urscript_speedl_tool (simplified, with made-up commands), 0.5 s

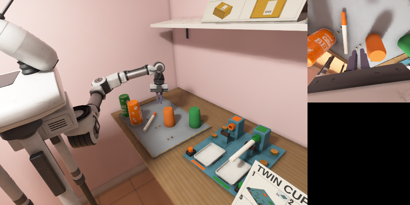R -45 546 1005, -12 98 -15, 99 12 -4, 10. Base. Camera 1508, -7 48 88, 99 15 0

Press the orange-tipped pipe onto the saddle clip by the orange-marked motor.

speedl(in_tool([0.001, -0.124, 0.156, 0.13, 0.37, 0.57]), a=5)
rq_move(183)
set_base([0.000, 0.000, 0.000])
